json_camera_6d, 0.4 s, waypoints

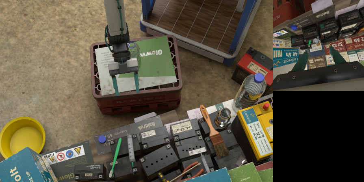R -35 0 1469, 15 97 19, 99 -15 -1, 69. Camera 1577, -6 -35 -93
{"arm": {"position": [-0.035, 0.000, 1.469], "rotation": [-0.020, -0.194, 0.981, 0.988, -0.153, -0.010], "gripper": 0.069}}

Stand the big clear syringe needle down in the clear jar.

{"arm": {"position": [-0.037, 0.098, 1.449], "rotation": [-0.026, -0.299, 0.954, 0.991, -0.134, -0.014], "gripper": 0.058}}
